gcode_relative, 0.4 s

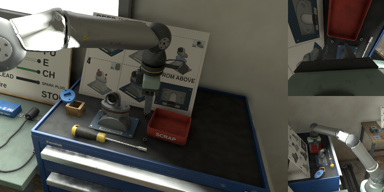R 516 -366 76, 7 0 -100, -98 -18 -7, 54. Camera -94 -447 522, 81 13 -57, 23 -97 11

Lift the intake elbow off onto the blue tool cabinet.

G91 G1 X-59.0 Y10.1 Z46.6 A11.7 B-10.3 C-38.0 S54.0
